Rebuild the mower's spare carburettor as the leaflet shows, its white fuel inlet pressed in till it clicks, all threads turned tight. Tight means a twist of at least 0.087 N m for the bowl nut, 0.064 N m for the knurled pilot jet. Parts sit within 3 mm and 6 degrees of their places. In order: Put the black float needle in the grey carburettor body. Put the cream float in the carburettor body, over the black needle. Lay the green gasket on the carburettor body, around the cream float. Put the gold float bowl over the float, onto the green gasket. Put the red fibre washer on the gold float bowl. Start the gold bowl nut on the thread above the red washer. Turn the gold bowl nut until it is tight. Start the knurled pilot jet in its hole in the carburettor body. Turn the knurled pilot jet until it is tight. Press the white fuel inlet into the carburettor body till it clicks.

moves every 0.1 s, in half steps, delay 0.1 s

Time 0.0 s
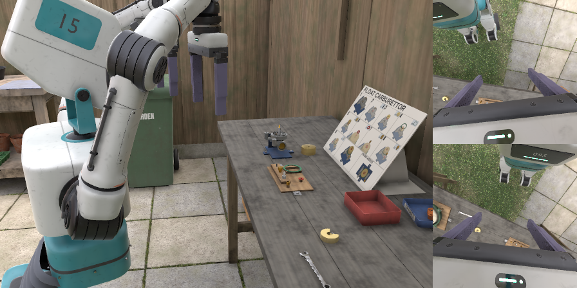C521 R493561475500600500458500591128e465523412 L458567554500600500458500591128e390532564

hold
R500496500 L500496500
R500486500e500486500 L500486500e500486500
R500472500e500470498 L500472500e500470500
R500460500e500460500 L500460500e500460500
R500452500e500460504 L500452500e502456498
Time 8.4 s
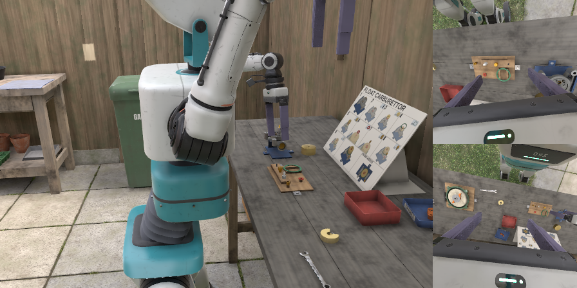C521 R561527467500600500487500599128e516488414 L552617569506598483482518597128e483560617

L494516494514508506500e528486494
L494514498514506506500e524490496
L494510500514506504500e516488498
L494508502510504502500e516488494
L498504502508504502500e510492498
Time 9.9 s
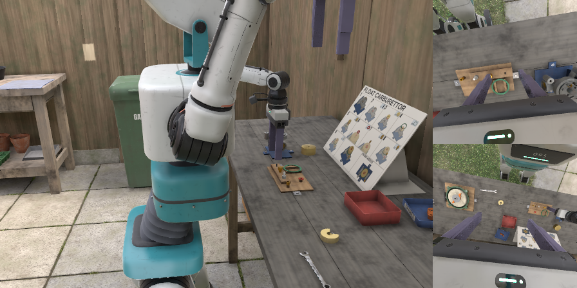C521 R561527467500600500487500599128e516489415 L550633569500600500490500599057e491559615

L500514500500500500463
L500504500
hold
hold
L500514500
L500528500
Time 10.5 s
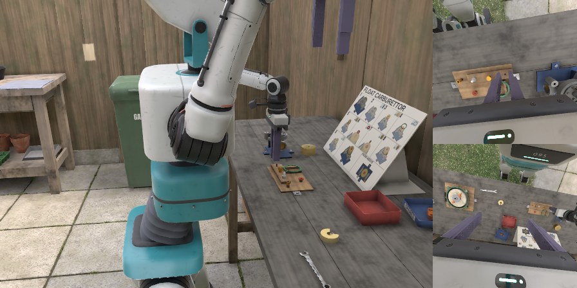C521 R561527467500600500487500599128e516489415 L550636569500600500490500599020e491560615

L500528500
L502520500e504500498
L500510500e500494500
hold
hold
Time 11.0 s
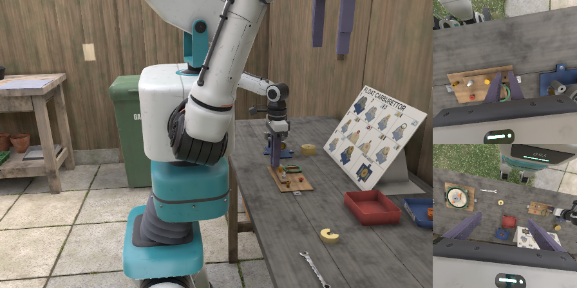C521 R561527467500600500487500599128e516489415 L550641569500600500490500599020e492560615

L500500500500500500497
L500500500500500500496
hold
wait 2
L500500500500500500497
hold
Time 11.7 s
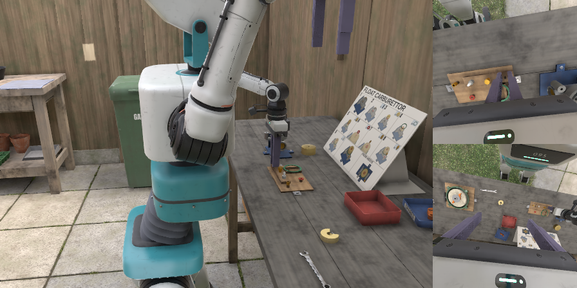C521 R561527467500600500487500599128e516489415 L550641569500600500490500599013e492560615

L500500500500500500497
hold
L500500500500500500497
hold
L500500500500500500497
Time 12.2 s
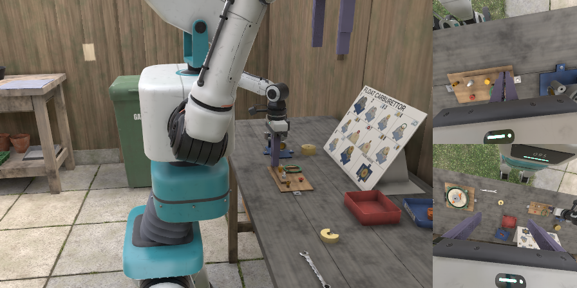C521 R561527467500600500487500599128e516489415 L550641569500600500490500599004e492560615

hold
hold
L500498500
L500488500
L500474502500500500508
L502458506
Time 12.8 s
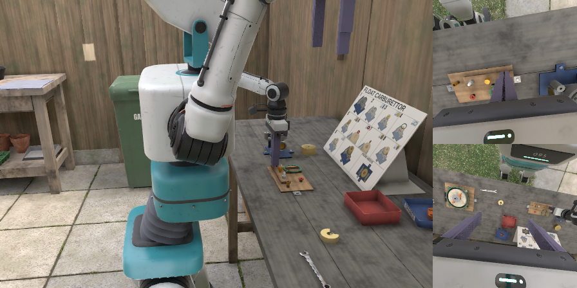C521 R561527467500600500487500599128e516489415 L549639569500600500490500599003e491559615

L504444516
L505436540
L507432564
L509436578
L510442586502502500508
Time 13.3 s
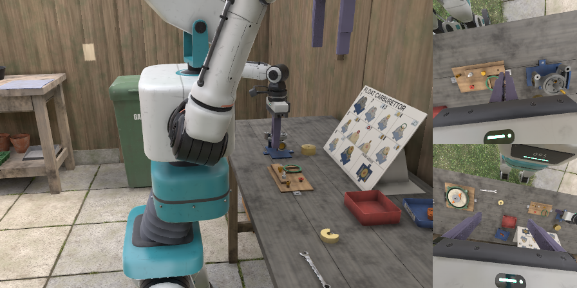C521 R561527467500600500487500599128e516489415 L551623580500600499490501599003e484557617

L512448590
L512450592
L510456594
L510468588
L507500558
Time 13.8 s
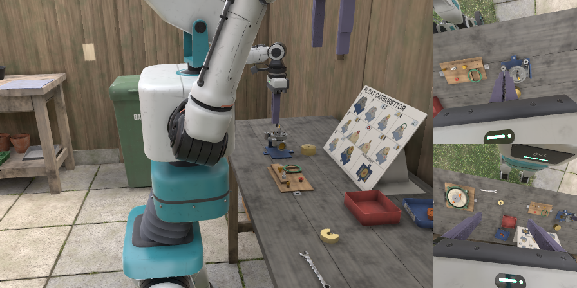C521 R561527467500600500487500599128e516489415 L554609605500600499491501600004e481557617

L504532526
L502538508
L500526500
hold
L500502500
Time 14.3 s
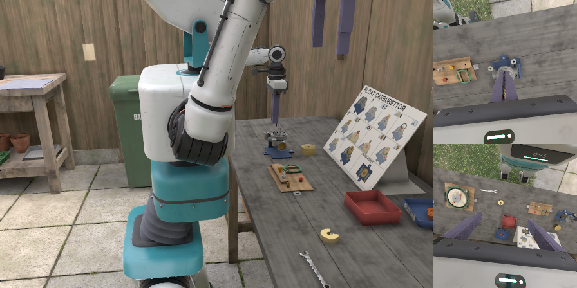C521 R561527467500600500487500599128e516489415 L555615611500600500491500600004e480558617

hold
hold
L500508500
L500514500
L500522500
L500526500
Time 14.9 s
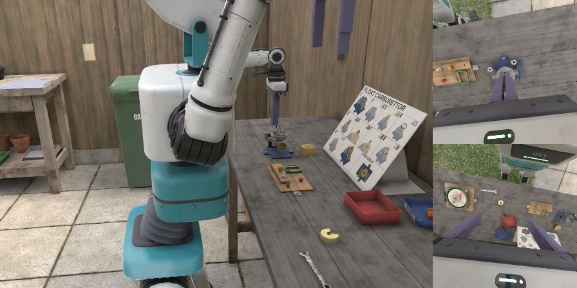C521 R561527467500600500487500599128e516489415 L555617611500600500491500600004e480558617

L498524500
L500520500
L500516500
L500514500e500496498
Le500496500
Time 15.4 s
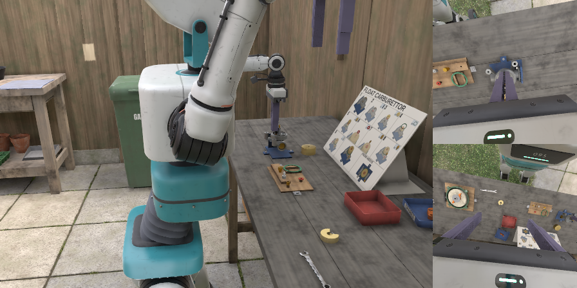C521 R561527467500600500487500599128e516489415 L555623611500600500491500600004e480559617

hold
hold
L500500500500500500510
hold
hold
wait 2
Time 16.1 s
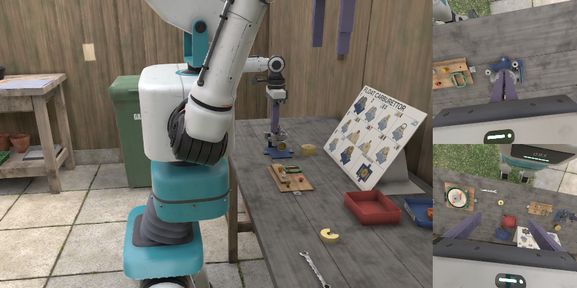C521 R561527467500600500487500599128e516489415 L555623611500600500491500600014e480559617

hold
L500490500
L500472500
L502454488500504500540
L505442468500510500540
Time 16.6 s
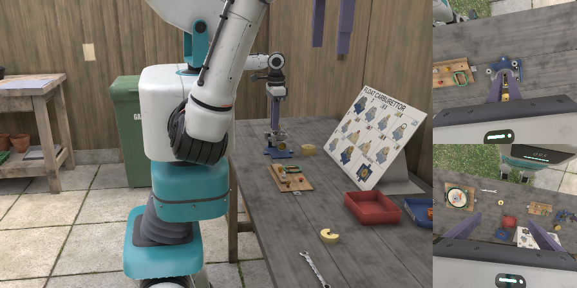C521 R561527467500600500487500599128e516489415 L555617610500600500492500600035e480558617

L505454442500518500527
L507482416500526500500
L510506402500532502500e532488495
L510514398498536502500e538486493
L510514398498540500500e546488489
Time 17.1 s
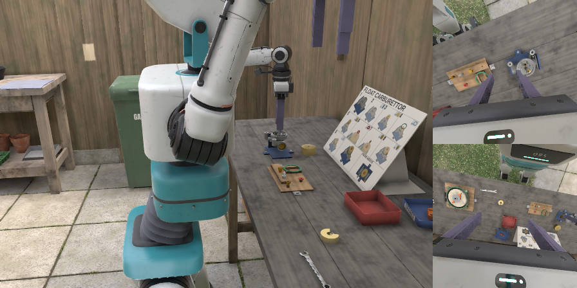C521 R561527467500600500487500599128e516489415 L557613587500600500518500598062e488555616

L510516398500542500500e550488487
L510516398498544500500
L510514398498548500500
L510516398498550500500
L510516400498550500500
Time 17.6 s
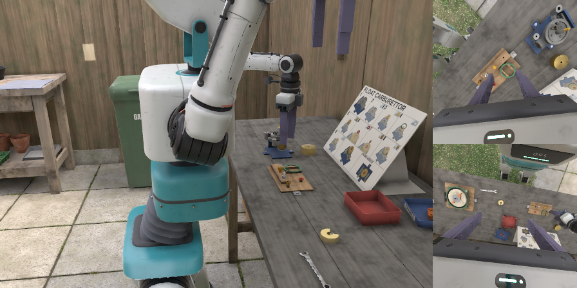C521 R561527467500600500487500599128e516489415 L560617558500600501559500581062e505552610

L510516400498552500500e571494461
L510516400500552500500e573490453
L510514398500552500500e573494447
L510514398498554500500e569500443
L512516398498554500500e567504437
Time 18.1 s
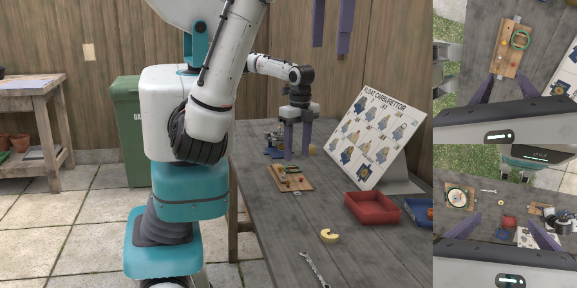C521 R561527467500600500487500599128e516489415 L562622530500600501591500541062e526551595

L510516400498552500500e565506427
L510514398498550500500e559502423
L510514398498550498500
L510516400498548498500
L510516400498546498500
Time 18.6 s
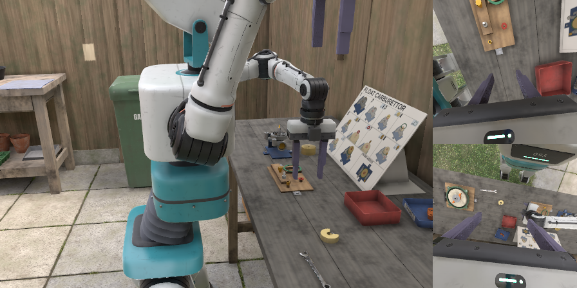C521 R561527467500600500487500599128e516489415 L565626502500600500600500493062e543553573

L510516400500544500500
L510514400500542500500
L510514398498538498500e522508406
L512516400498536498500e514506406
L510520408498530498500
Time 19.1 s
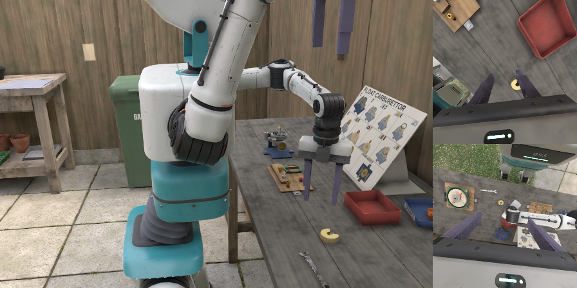C521 R561527467500600500487500599128e516489415 L568630473499600501589501455062e550556546

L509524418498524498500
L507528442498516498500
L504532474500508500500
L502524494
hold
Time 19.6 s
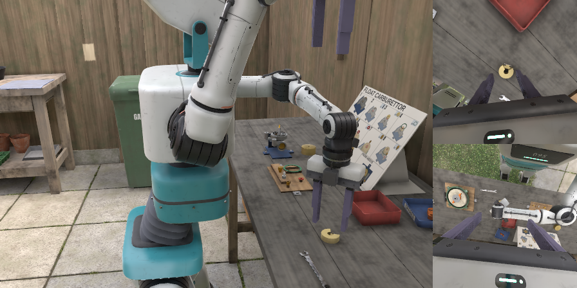C521 R561527467500600500487500599128e516490415 L569638460499600501582501443062e550561532

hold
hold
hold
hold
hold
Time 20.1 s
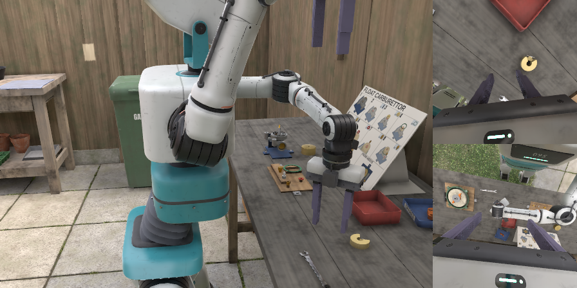C521 R561527467500600500487500599128e516490415 L569638461500600500582500443062e550561533

hold
B500500497
B500500484
B500500468
B500500459
B500500463
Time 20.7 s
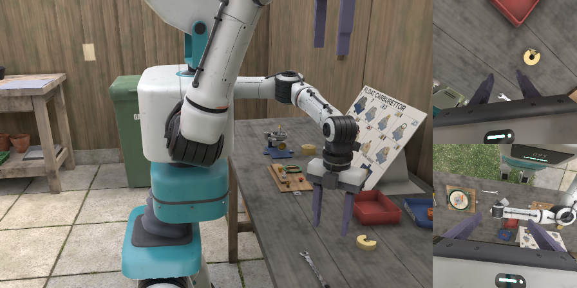C521 R560527461500600500493500600128e510490411 L568638454500600500578500438062e554561526

R500500500 B500500478
hold
hold
hold
R500500500
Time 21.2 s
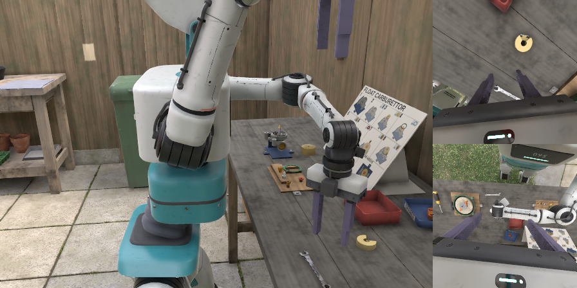C521 R559527456500600500499500600128e508490410 L566638449500600500575500434062e556561522

hold
hold
L518500502500502500500
L538500507500506500500
L558500509500512500500
L572500511500516500500
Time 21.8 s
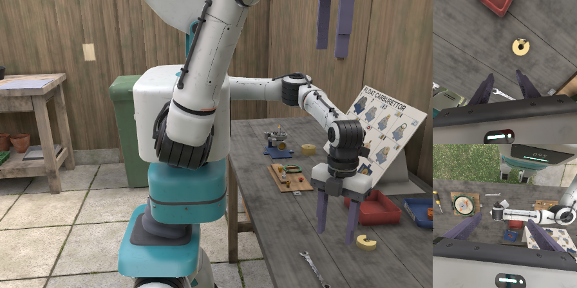C521 R559527456500600500499500600128e508490410 L572638449500600500573501431062e556562522

L574500513500518500500
L570500511500516500500
L552500507500510498500
L534500505500506498500
L518500502
